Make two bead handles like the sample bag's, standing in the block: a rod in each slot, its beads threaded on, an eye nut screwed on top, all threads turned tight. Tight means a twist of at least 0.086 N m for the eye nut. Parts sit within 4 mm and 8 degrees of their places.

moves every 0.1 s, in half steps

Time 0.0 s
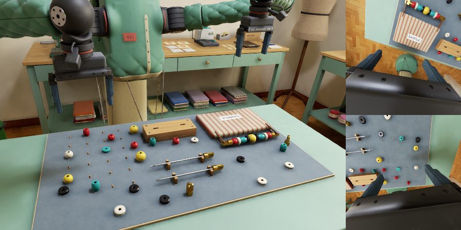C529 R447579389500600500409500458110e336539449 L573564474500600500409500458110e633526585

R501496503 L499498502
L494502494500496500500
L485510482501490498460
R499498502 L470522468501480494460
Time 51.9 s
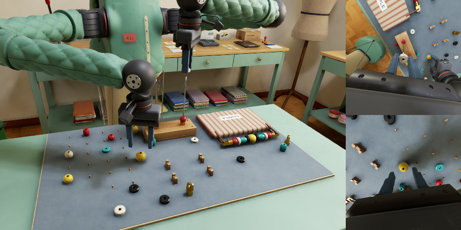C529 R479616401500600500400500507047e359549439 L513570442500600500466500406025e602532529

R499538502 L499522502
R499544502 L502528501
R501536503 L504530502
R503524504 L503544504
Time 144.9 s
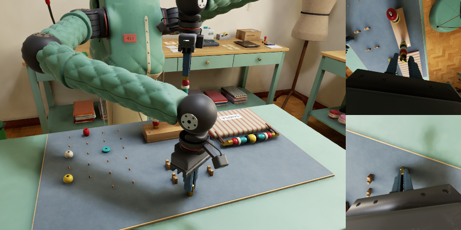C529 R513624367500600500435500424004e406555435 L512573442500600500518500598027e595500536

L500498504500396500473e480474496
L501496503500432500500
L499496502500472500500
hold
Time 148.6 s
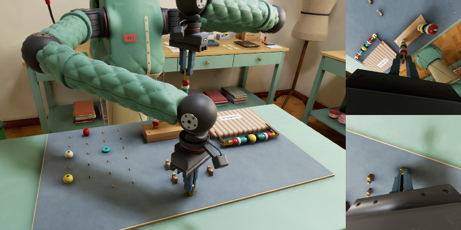C529 R513624367500600500435500424004e406555435 L512573442500600500422500562026e602537528

hold
L499496502
hold
hold
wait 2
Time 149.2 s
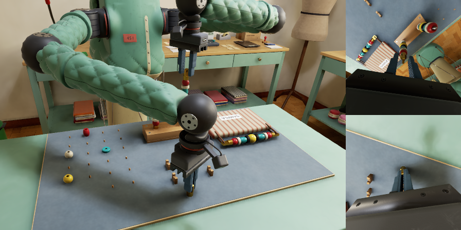C529 R513624367500600500435500424004e406555435 L512573442500600500423500563027e602537528

L500498504500454500500
L500498504500408500500e496492498
L499496502498390499500
L499496502498390499500
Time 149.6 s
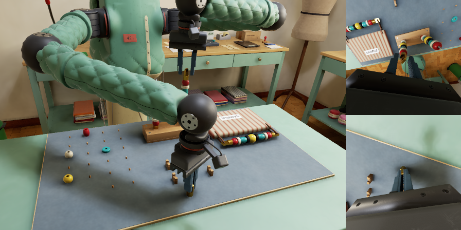C529 R513624367500600500435500424004e406555435 L512573442500600500400500505027e602534528

L499498502500390500500e496492498
L501498503499386502500
L501496503499386502500
L501498503500386500500e496486500
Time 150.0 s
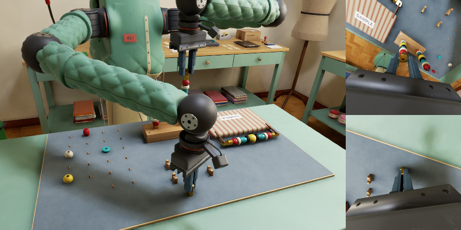C529 R513624367500600500435500424004e406555435 L512573442500600500429500430027e602531529

L501496503500386500500
L499494502500386500500
L499498502500386500500
L499498502500386500500e496486500
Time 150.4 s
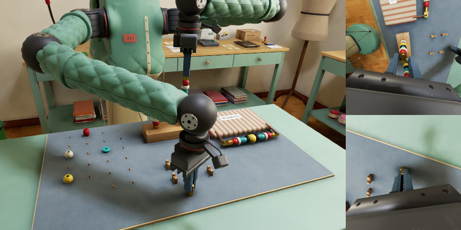C529 R513624367500600500435500424004e406555435 L512573442500600500505500400027e602526530

L500496504500388500500
L501496503500388500500
L499496502498386499500e492484498
L499496502498388499500
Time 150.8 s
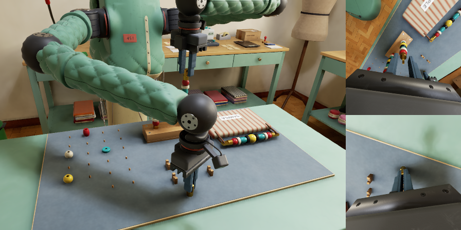C529 R513624367500600500435500424004e406555435 L512573442500600500577500437027e601520532

L498496504500386500500e491480500
L501498503499390502500
L501498503500388500500
L501496503500386500500
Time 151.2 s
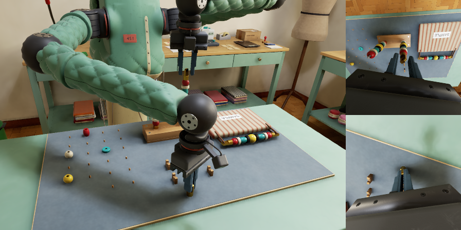C529 R513624367500600500435500424004e406555435 L512573442500600500599500515027e600514533

L499496502500388500500e488476498
L499496502500388500500
L501496503500388500500
L501498503500388500500
